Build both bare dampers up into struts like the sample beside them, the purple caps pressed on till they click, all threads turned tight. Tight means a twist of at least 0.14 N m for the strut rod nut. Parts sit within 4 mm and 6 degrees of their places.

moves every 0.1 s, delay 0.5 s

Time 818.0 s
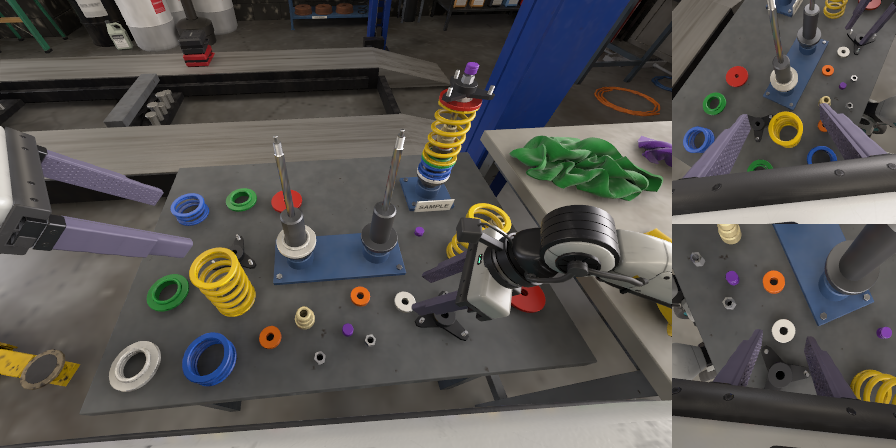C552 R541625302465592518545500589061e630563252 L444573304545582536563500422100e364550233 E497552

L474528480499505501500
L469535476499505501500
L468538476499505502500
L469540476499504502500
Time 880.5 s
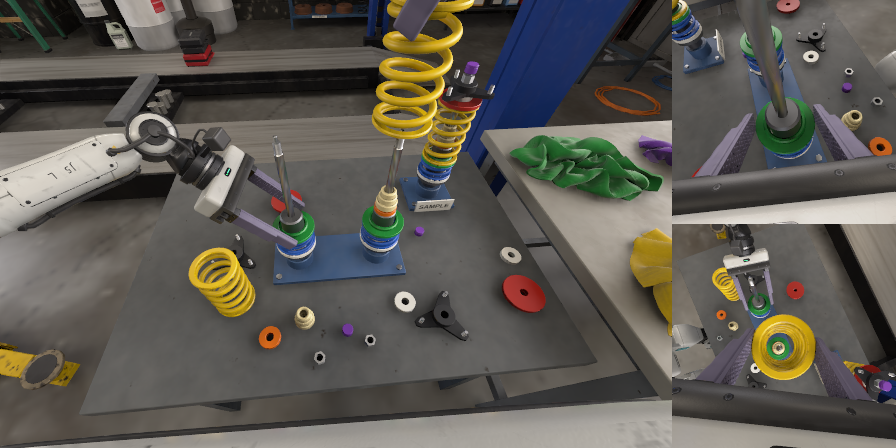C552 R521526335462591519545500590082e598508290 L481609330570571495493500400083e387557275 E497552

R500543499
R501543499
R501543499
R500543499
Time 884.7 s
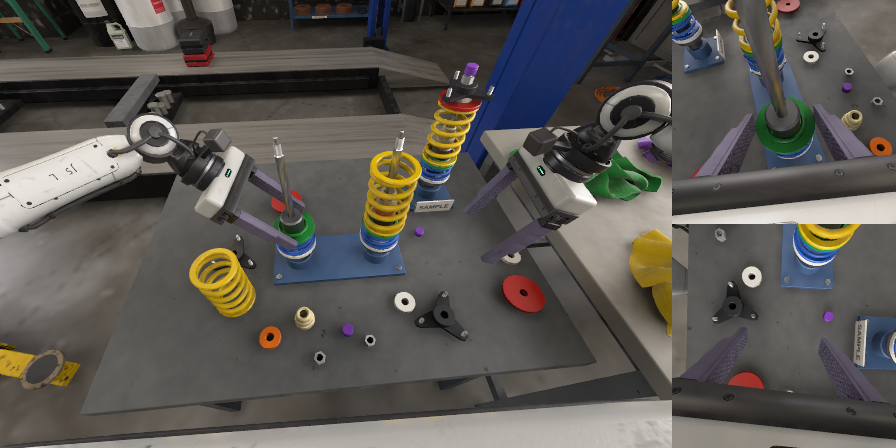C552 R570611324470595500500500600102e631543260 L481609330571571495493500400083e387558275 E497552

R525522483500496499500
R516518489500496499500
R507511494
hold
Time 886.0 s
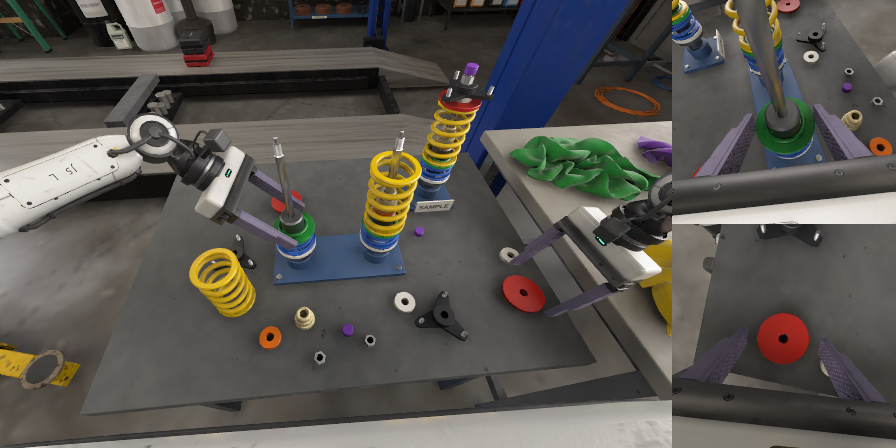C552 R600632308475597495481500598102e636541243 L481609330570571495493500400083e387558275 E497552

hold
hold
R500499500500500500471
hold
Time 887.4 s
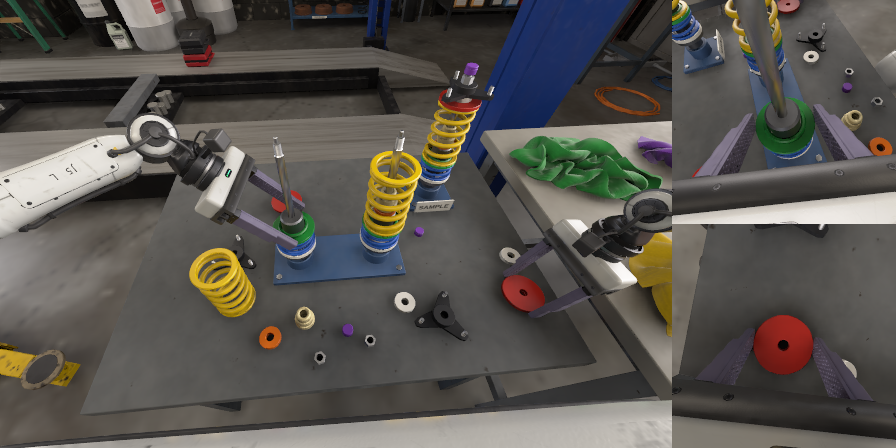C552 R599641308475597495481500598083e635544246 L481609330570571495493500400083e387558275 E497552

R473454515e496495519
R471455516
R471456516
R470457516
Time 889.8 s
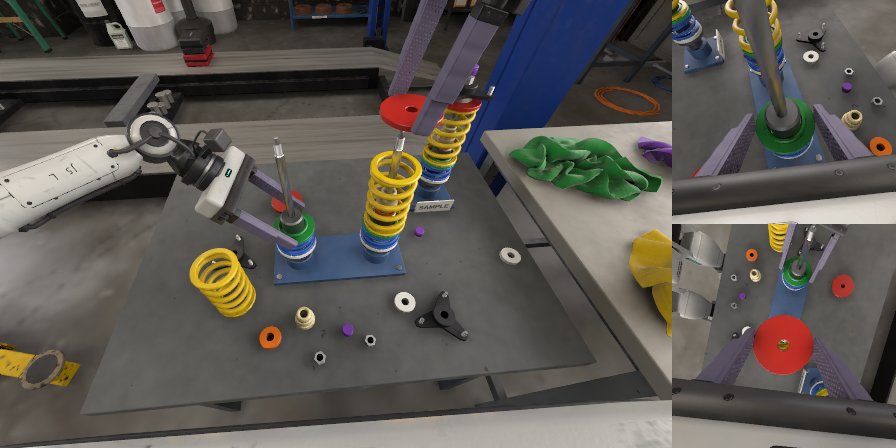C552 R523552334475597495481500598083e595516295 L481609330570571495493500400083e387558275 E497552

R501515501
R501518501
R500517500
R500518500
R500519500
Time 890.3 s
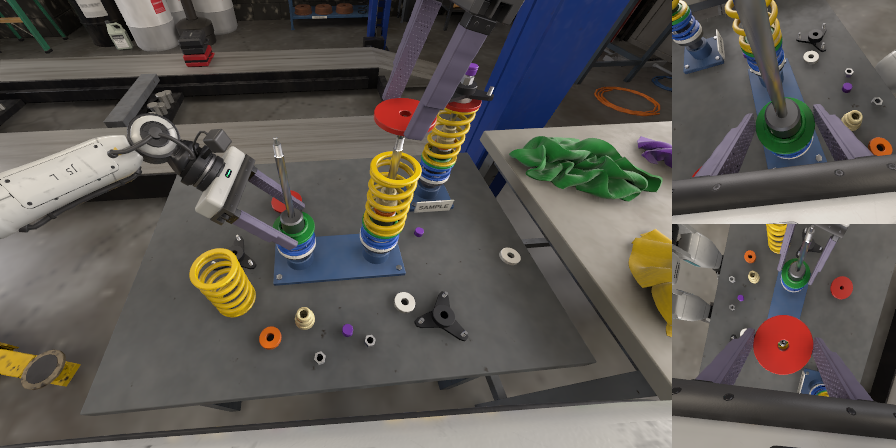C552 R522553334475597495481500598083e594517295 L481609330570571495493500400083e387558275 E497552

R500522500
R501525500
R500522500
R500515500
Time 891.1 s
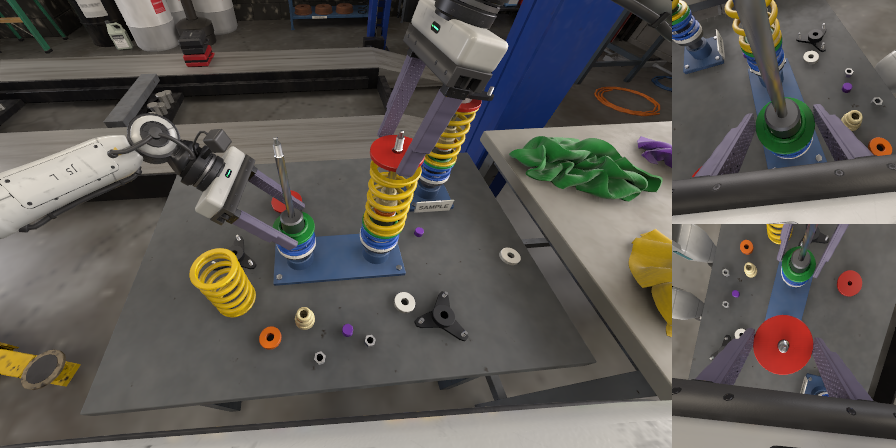C552 R522570334475597495481500598083e598525295 L481609330570571495493500400083e387558275 E497552

hold
hold
hold
R500500500
hold
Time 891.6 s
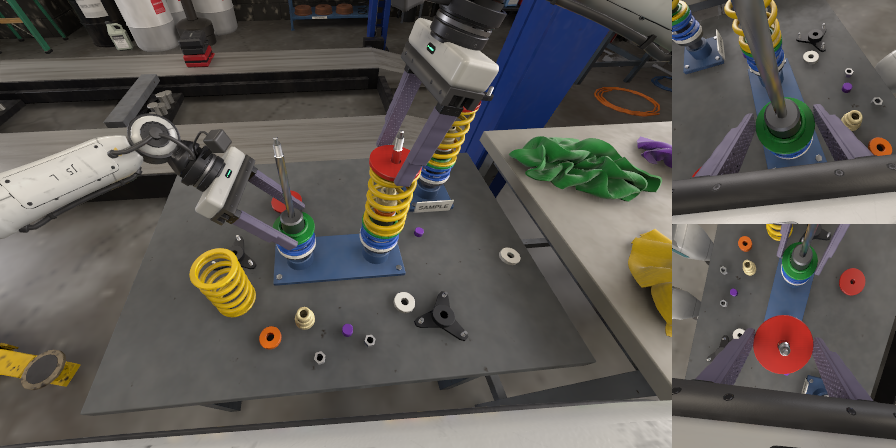C552 R522573334475597495481500598082e599527295 L481609330570571495493500400083e387558275 E497552

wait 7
R500500500500500500517 L500500500500500500517
hold
hold
hold
hold
hold
R505499501500501500500 L496496500500499499500
R515498502500502500500 L487487500499498497500
R526502504500503500500 L476478501499499494500
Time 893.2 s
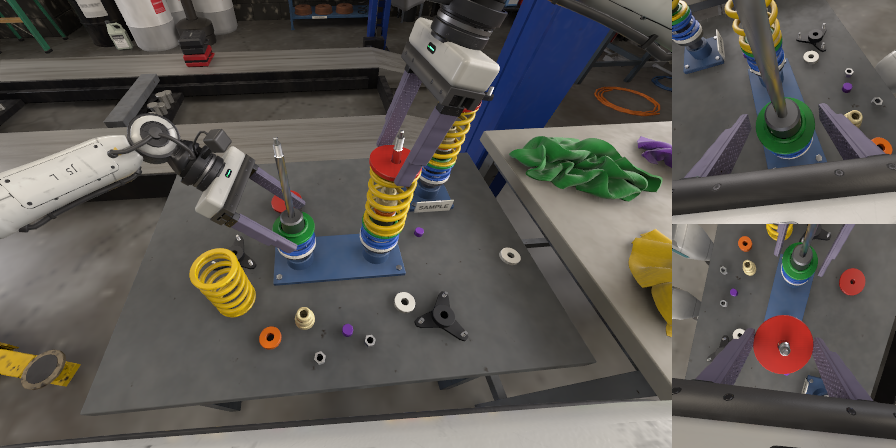C552 R522573334474597495481499598093e599527295 L481609330570571495493500400100e387558275 E497552

R537512505500505499500 L466471500499502490500
R544522505499505499500 L461470495499503488500
R546528504499505500500 L461473484500502491500
R545530503500505499500 L465480471500499495500
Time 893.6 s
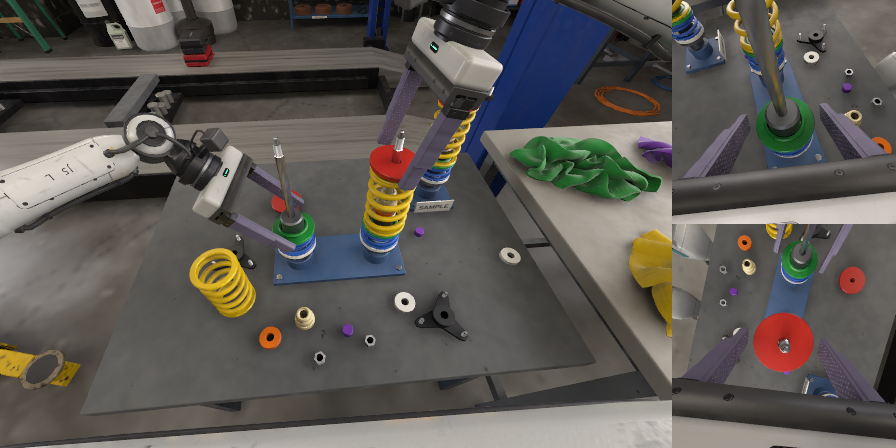C552 R524573334474597496482500598099e599527295 L480608330571570496494500400100e386558274 E497552

R543531502501504499500 L472489460500494500500
R542533500500503498500 L480499454499489503500
R542534498500503498500 L485505451499486504500
R542534498500503498500 L488510451499485505500
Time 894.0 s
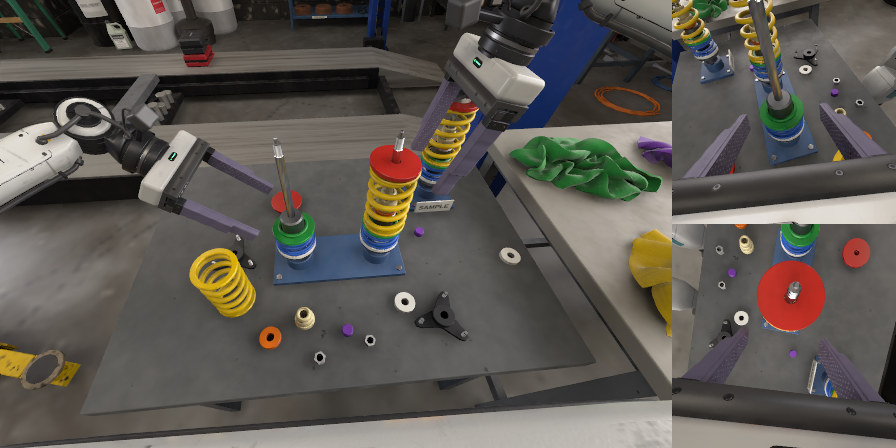C552 R540579336475597497488500599099e609530289 L464596329580559494492500400100e380556267 E497552

R542534497500503497500 L491514450499485506500
R542535497500503497500e514505479 L495519452498485506500
R542535496500503497500e512505480 L497526455498485505500
R542533496500503497500e510506482 L501531461498486505500
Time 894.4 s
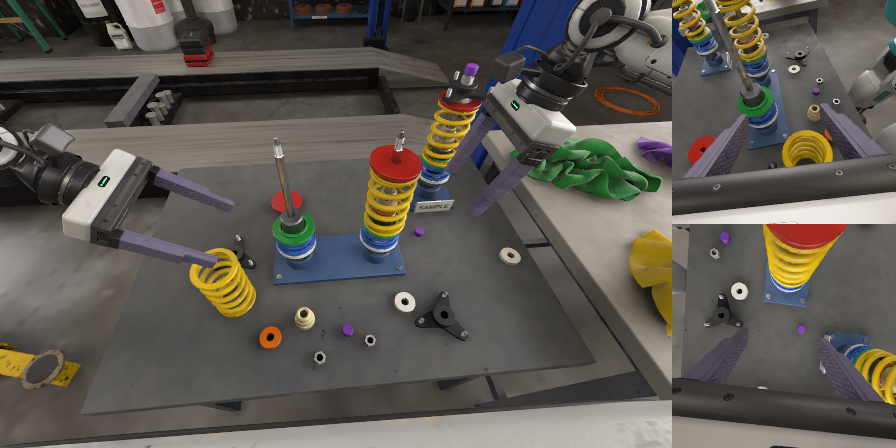C552 R559594337476597498494500600099e619537279 L453592311580560504504500400100e367550245 E497552

R542533496500503497500e508504485 L505535472498489504500
R541534497500504496500 L507535484498492502500
R539535498500504496500 L508530493499495501500
R532532498500503497500 L507520498
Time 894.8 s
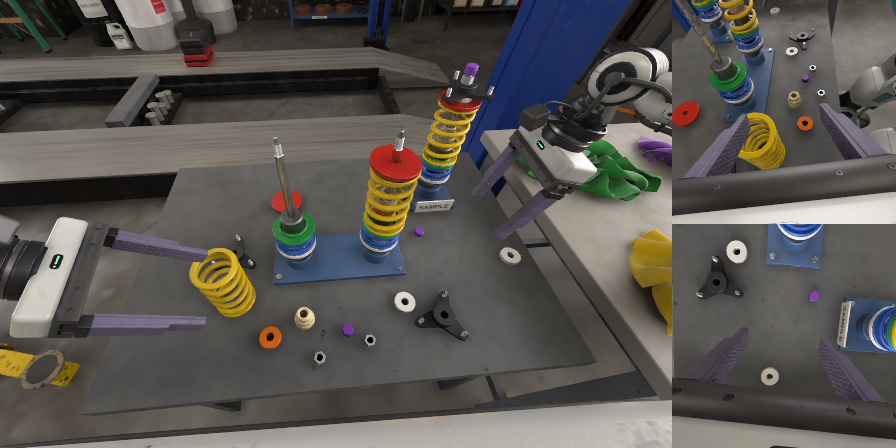C552 R578608335479598500499500600099e626540270 L450599290571567521528500404100e362535218 E497552

R521527498501502498500 L503509501
R511519499501502499500
hold
R501501501 L500500500
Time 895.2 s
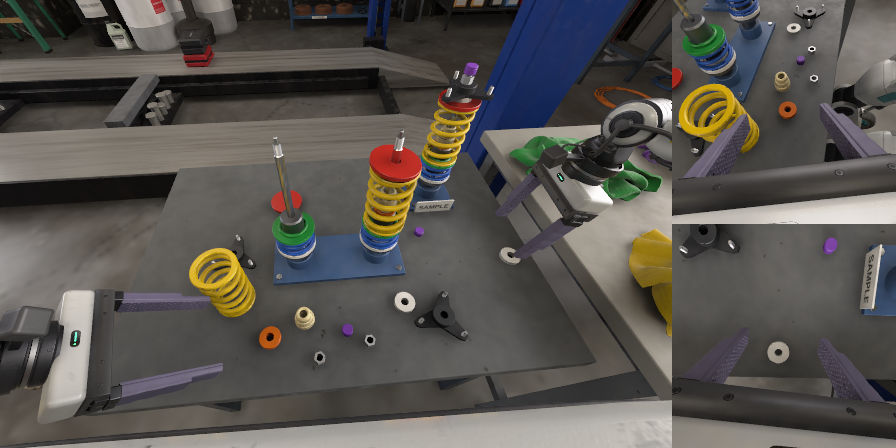C552 R596623334484599500504500600099e629543264 L452614279564570531543500410100e363529211 E497552

hold
hold
hold
hold
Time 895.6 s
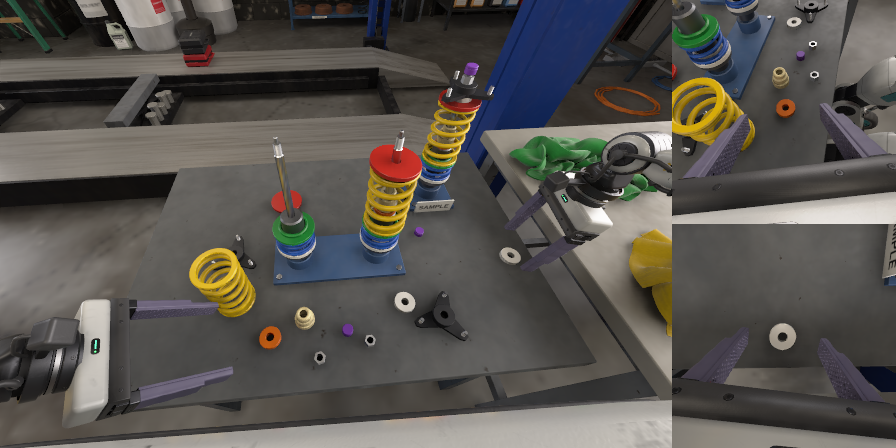C552 R604634333486599501507500600099e630545262 L453618279564571531544500410100e363532214 E497552

R499500500
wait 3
R500500500500500500461 L500500500500500500460
L500500500500500500460
L500500500500500500460
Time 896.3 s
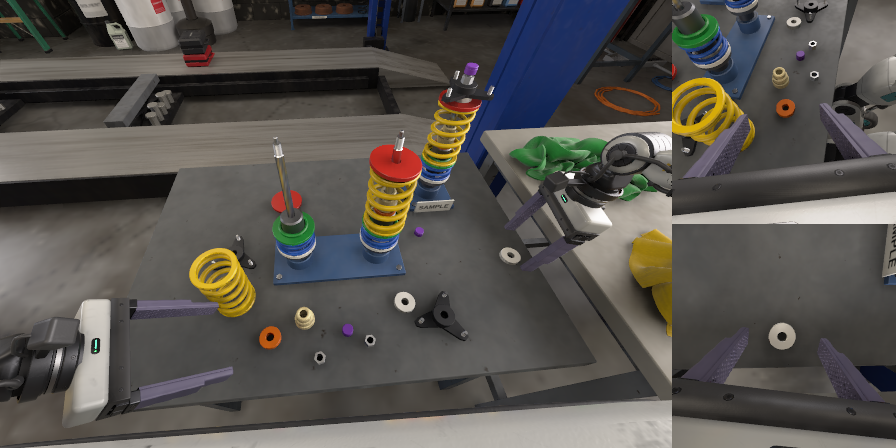C552 R604634333486599501507500600099e630545262 L453618279564571531544500410100e363532215 E497552

L500500500500500500466
hold
hold
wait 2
R500504500 L503504501
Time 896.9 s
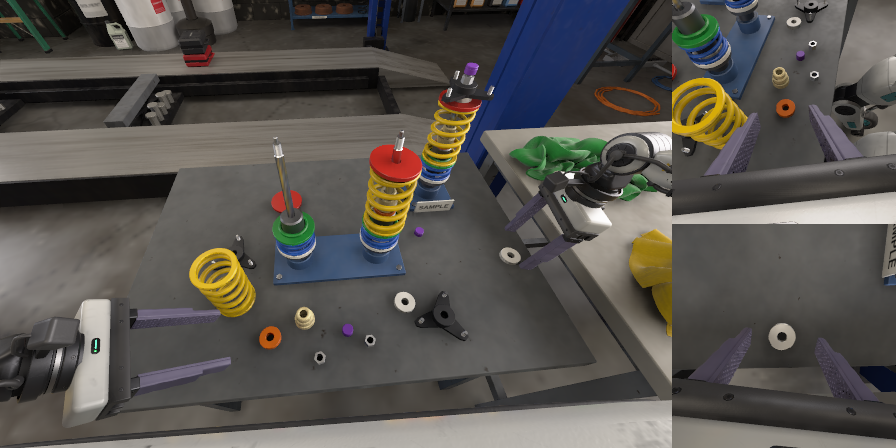C552 R604634333486599501507500600080e630545262 L453618279564571531544500410061e363532215 E497552

R499513500 L510511505
R498519499 L516517508
R498519500 L520522510
R499514500 L520524510
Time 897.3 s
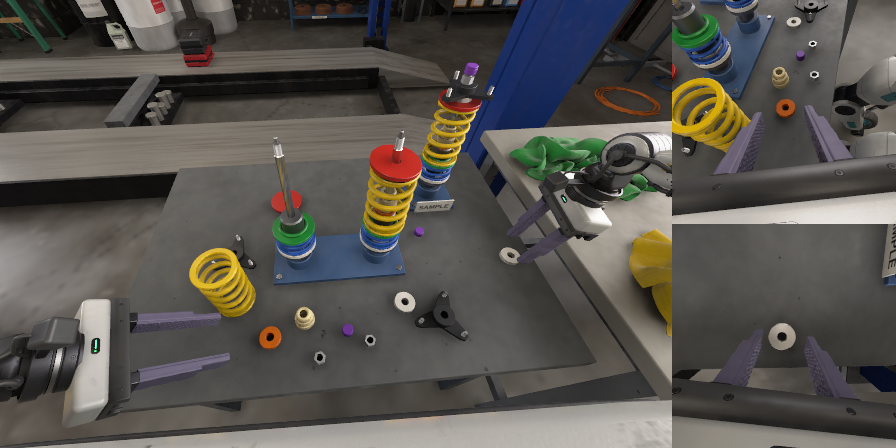C552 R604634333486599501507500600060e630545262 L453618279564571531544500410058e363532215 E497552

R500507500 L518522509
L515521507e506525519
L512521507
L510520506
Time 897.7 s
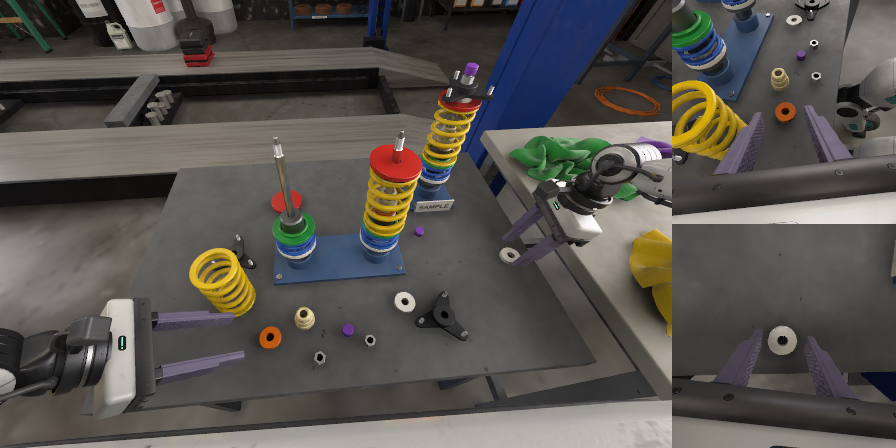C552 R603639333486599501507500600060e629547263 L458623282564571531543500410058e362539219 E497552

L508519504
L506514503
hold
hold
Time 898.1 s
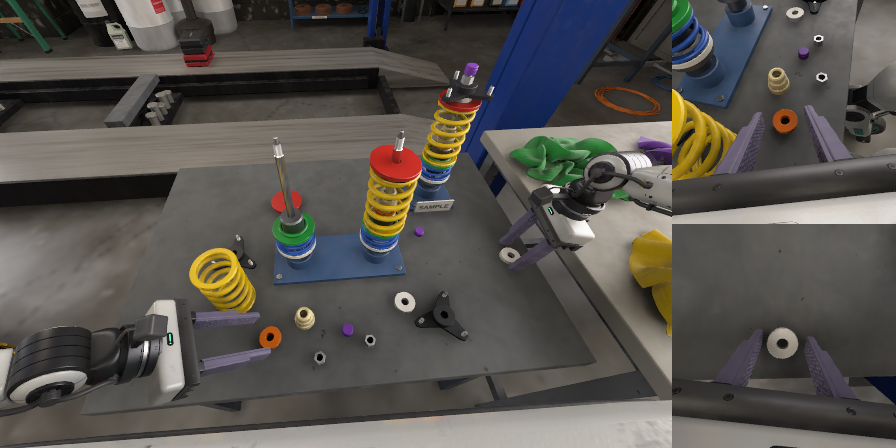C552 R603642333486599501507499600060e628548264 L466633285564571531543500410058e364553229 E497552

L499500500
hold
R500500500499500500472 L500500500500500500474
hold
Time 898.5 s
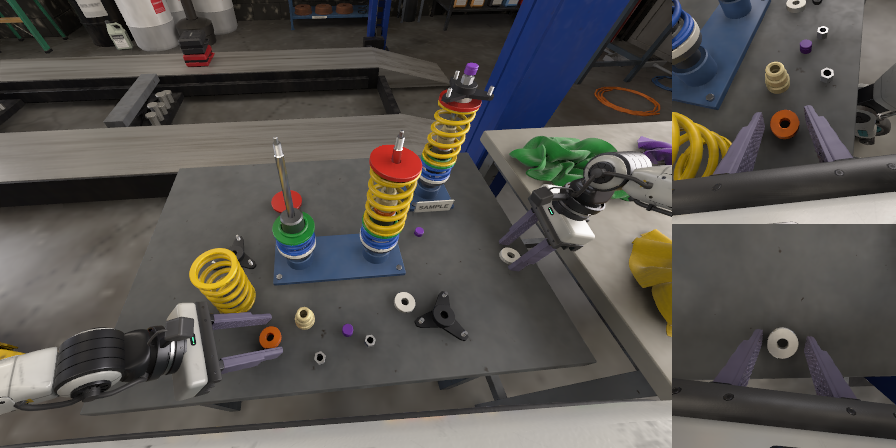C552 R603642333486599501507500600060e628548264 L469641287564571531543500410058e367561233 E497552

hold
hold
hold
hold
R499494500 L500495500
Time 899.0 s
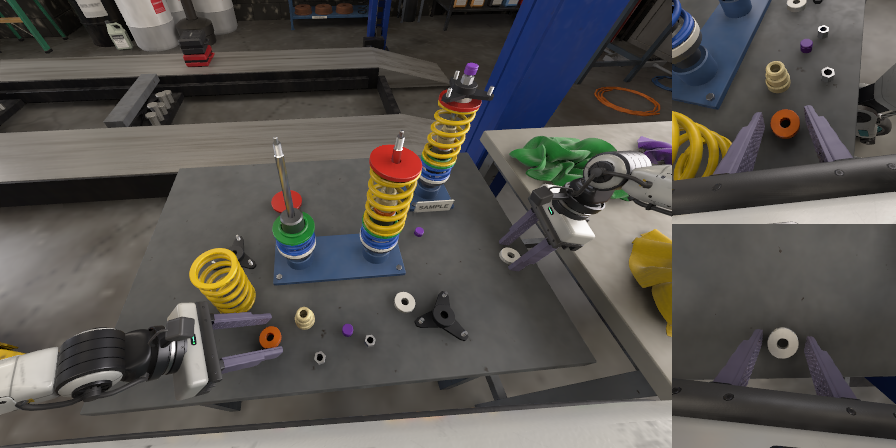C552 R603642333486599501507500600060e628548264 L469641287564571531543500410058e367561233 E497552

R497482500 L501484500
R493470500 L502472502500501500500
R486459500 L503464505500502500500
R479455500 L506459508500503500500
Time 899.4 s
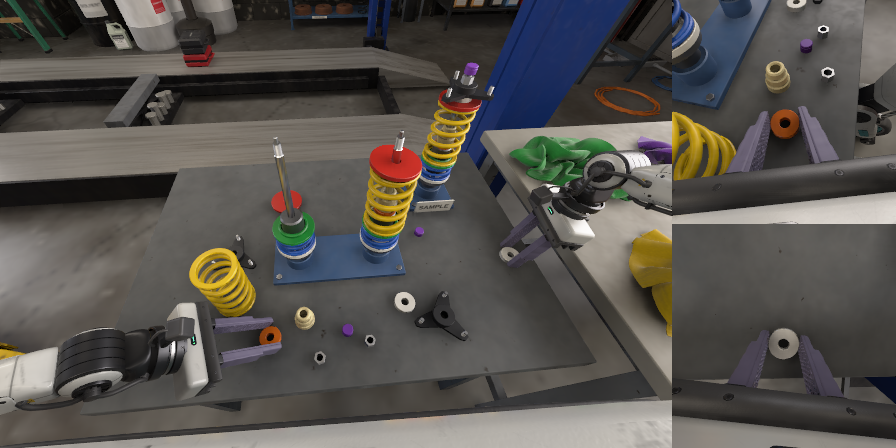C552 R603642333486599501507500600043e628548264 L469640287564571531543500410041e367561233 E497552

R473454500 L509454510500504500500
R470456500 L511451513500505500500
R468457500 L514452516500506500500e503493522
R467458499 L515453518500506500500e506494528
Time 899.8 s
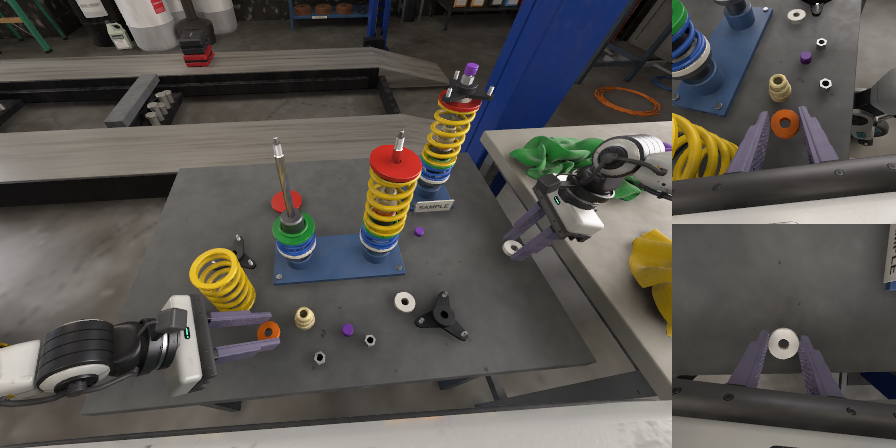C552 R601633333486599501507500600043e629546263 L470632288564571530543500410041e366558233 E497552

R467458499500499500500 L515453519500507500500
R467458499 L515453520500507499500
R467458498 L515453519500506499500
R466458498e487483518 L513453518500506500500
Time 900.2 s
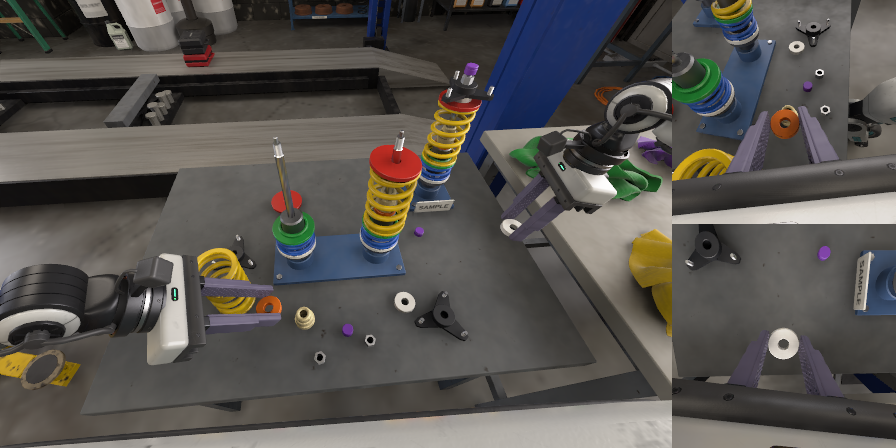C552 R589613333486599501507500600043e629542263 L474612293565571526537500407041e365553237 E497552

R467458498e486481518 L510452518500506500500
R467459498 L508451518500505499500
R466460499 L506450517500505499500e514482525
R464459500 L502451519500505500500e514481523
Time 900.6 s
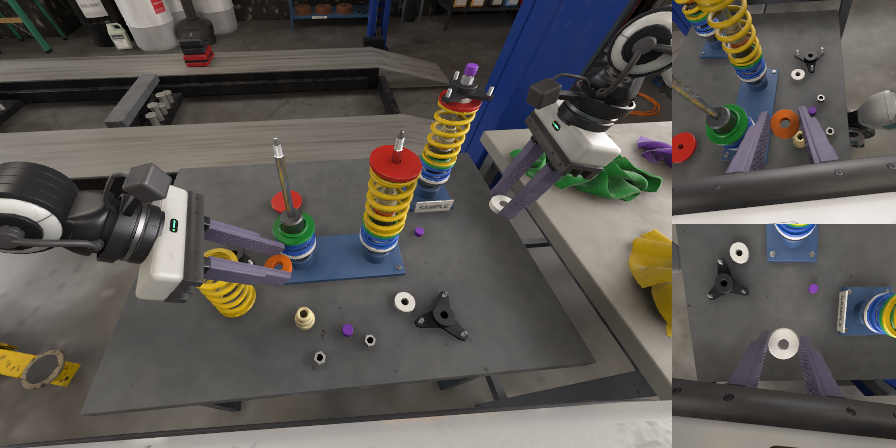C552 R575594333487599501506500600043e626538269 L480591301568571519527500404041e369551250 E497552

R462461500 L499454522500505500500e515484522
R460465501 L496462529500505500500e517485522
R458468502 L492475538501505500500
R456472504e466473517 L491491538501504500500
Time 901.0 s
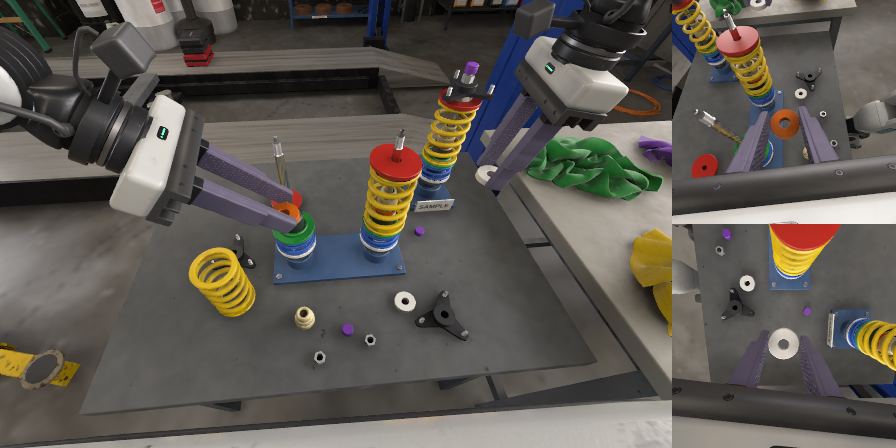C552 R560575332487599501506500600043e620530277 L484569309569571513519500402041e375546263 E497552

R454479506500501501500e465473514 L493504528500503500500
R459489505 L496510517
R471502504 L498507508501500500500
R484508503
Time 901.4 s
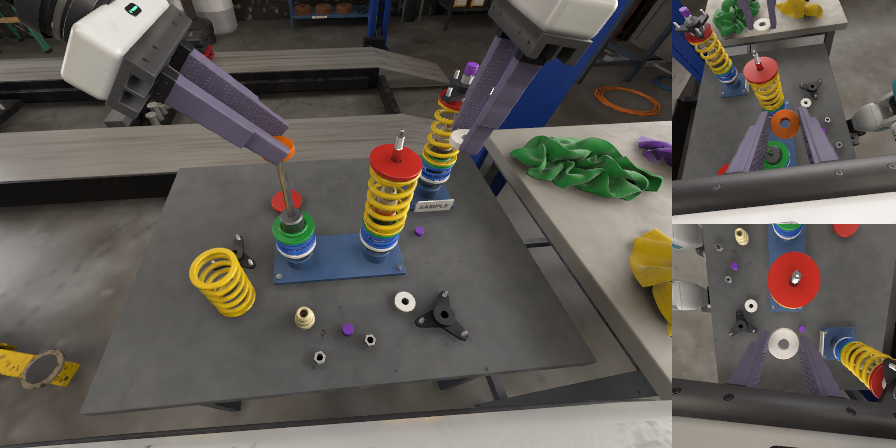C552 R543559332487599501506500600043e609521287 L483551320570571507510500401041e382538274 E497552

R494506501
hold
hold
hold
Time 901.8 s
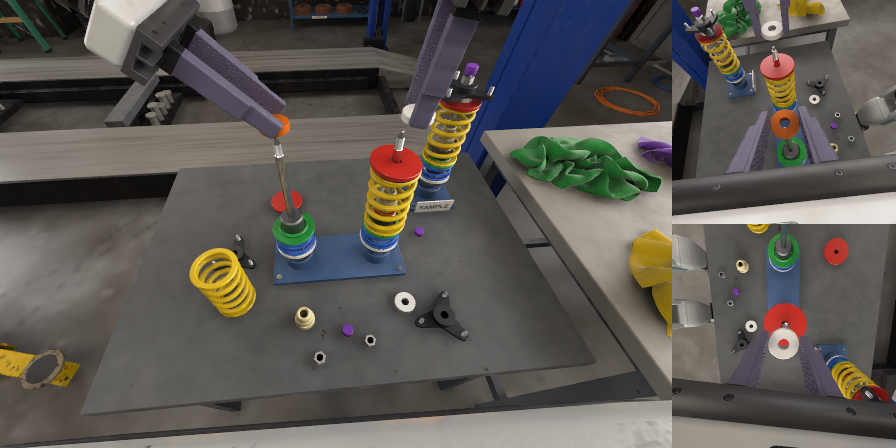C552 R525552334487599500507501600043e594512294 L481552331570571504506500400041e388538279 E497552

hold
R501500500
hold
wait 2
R500507500 L500507500
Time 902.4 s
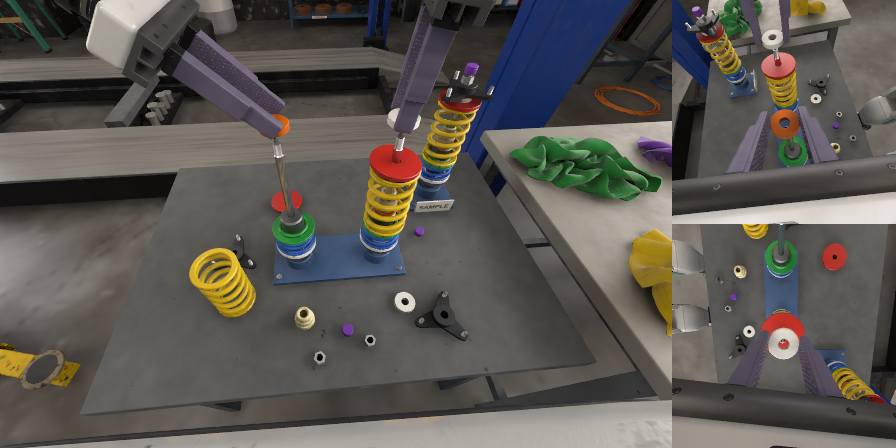C552 R522554335486599501507500600043e591513295 L481552331570571505506500400041e388538279 E497552

R500514499 L500514499
R500517500 L500517500
R501516500 L500517500
R501516500 L500517500
R500516500 L500518500
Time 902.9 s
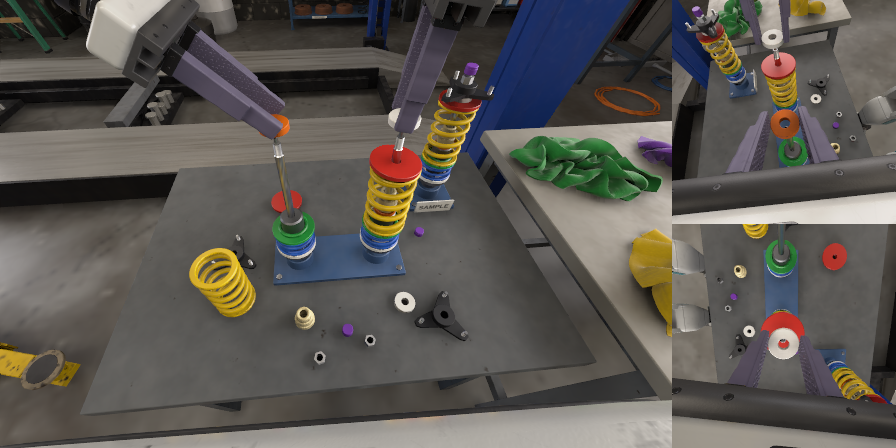C552 R523554335486599501507500600043e591513295 L481552331570571504506500400041e388538279 E497552

R500517500 L500522500
R500518500 L500527500
R500515500 L500536500
R500512500 L500543500
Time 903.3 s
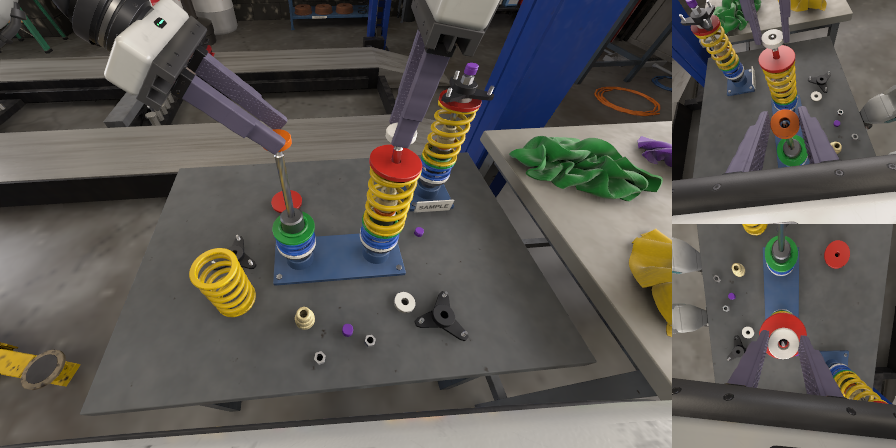C552 R523561334486599501507500600043e593516296 L481559331570571504506500400041e386542278 E497552

R500507500 L499546500
R500504500 L499544500
L500537500
L500529500
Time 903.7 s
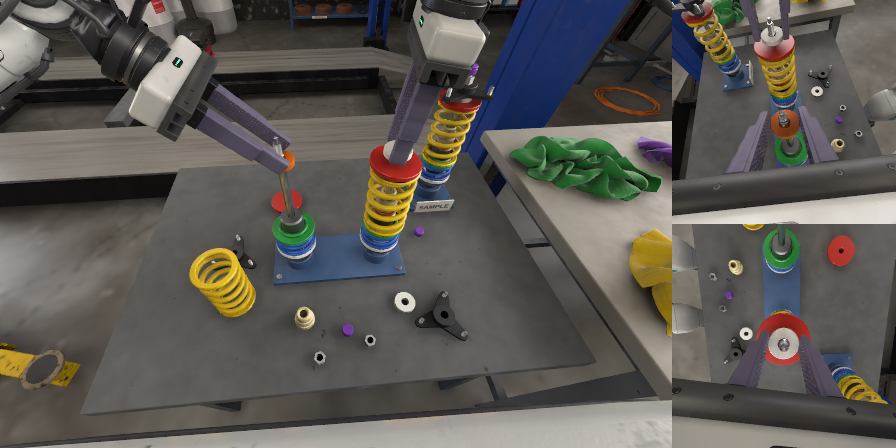C552 R523568334486599501507500600043e594520296 L481569331570571504506500400041e385546276 E497552

L500520500500500500500
L500514500
L500507500
L500502500
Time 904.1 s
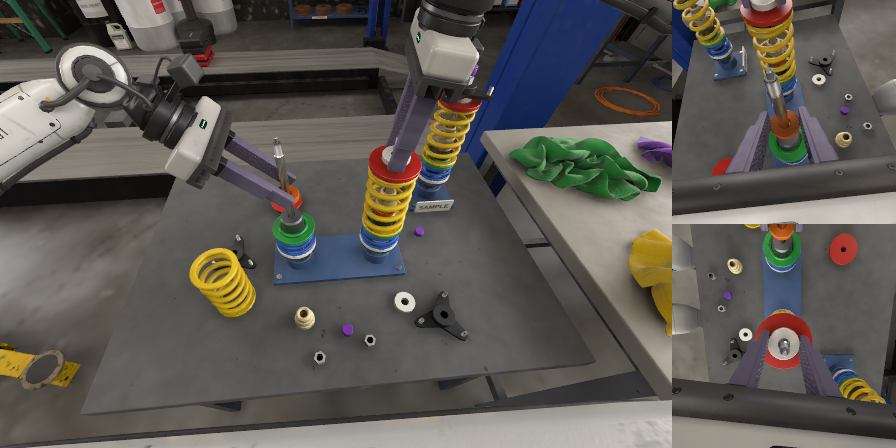C552 R523571334486599500507501600042e595521296 L481588331570571504506500400041e384555273 E497552

hold
hold
R500500500500500499519 L499501500499500500517
hold
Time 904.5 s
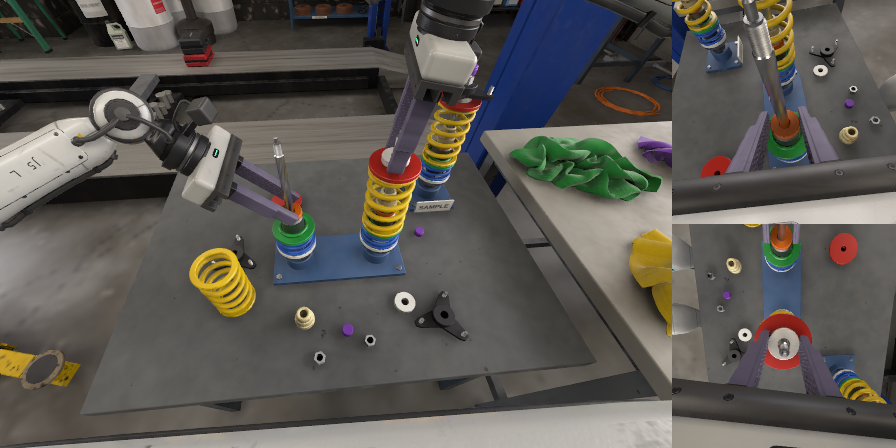C552 R523572334486599501507500600042e595521296 L481598330571571504506500400041e384559271 E497552

R500500500500500500500 L500501500
hold
hold
hold
R505497501 L495497498
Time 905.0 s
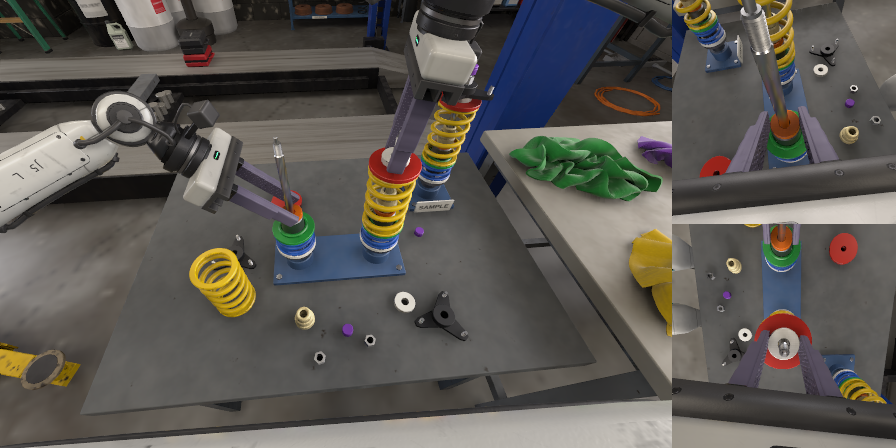C552 R523572334486599501507500600042e595521296 L481598331571571504506500400041e384559271 E497552

R515492501500500501500 L487491495500499501500
R528494499500499502500 L479490486500497503500
R539503496500499502500 L474494474500495504500
R540517489500500502500 L477504465500494505500
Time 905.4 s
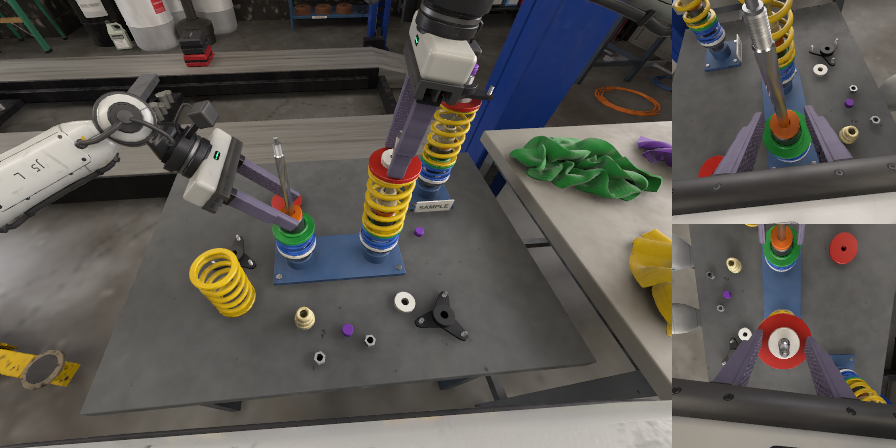C552 R523571334486599501507500600061e595521296 L481598331571571504506499400058e384559271 E497552

R532529481500500502500 L486516461499494506500
R522538476500499502500e532517474 L497525460498494507500
R515541473500499502500e527516475 L507530464498493507500
R511542471500500502500e523517476 L515534468498494507500
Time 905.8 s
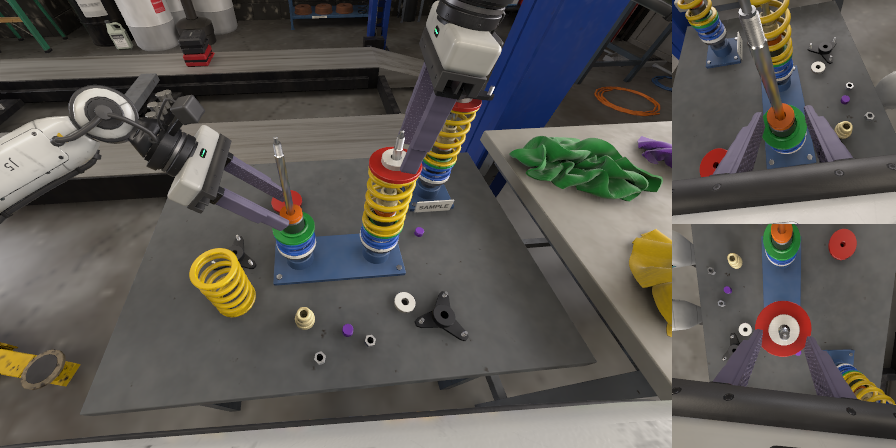C552 R529569334485599501507500600061e600521293 L476596327569572505508500400058e381557267 E497552

R508542471500499502500e520517477 L519536472498494508500
R509543471499499502500e519515476 L521536476498494507500
R510542472499499502500 L521535480498495506500
R510542472500498502500 L518531486498496505500
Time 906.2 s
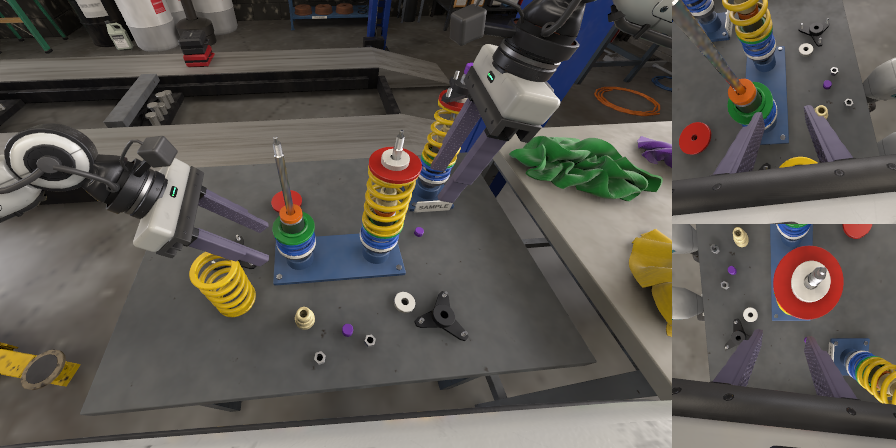C552 R543581327481598501506500600061e615529283 L469601311562578511518500402058e371554254 E497552

R511543472500498502500 L513525493499497503500
R511542473500498501500 L506517497500498502500
R510541475500498501500 L502507499
R508537481500498501500
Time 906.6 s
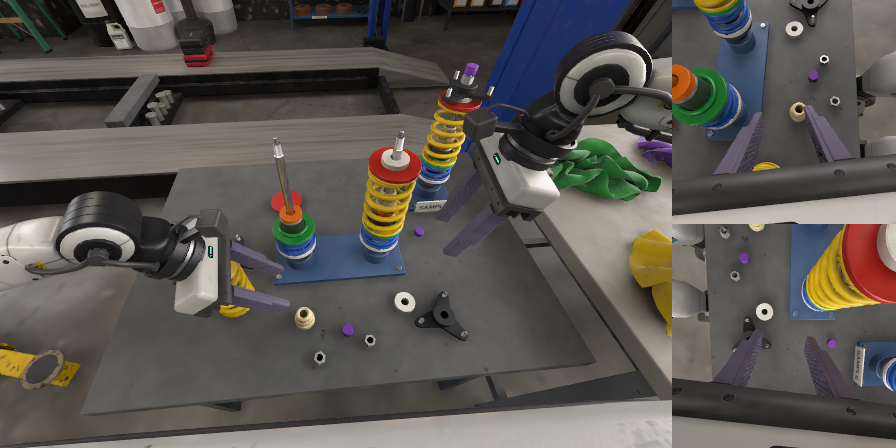C552 R547600314478598501505500600061e625536272 L477617299551585515527500404058e374560257 E497552

R505529488500499501500
R502519494 L500500500
hold
R500501500
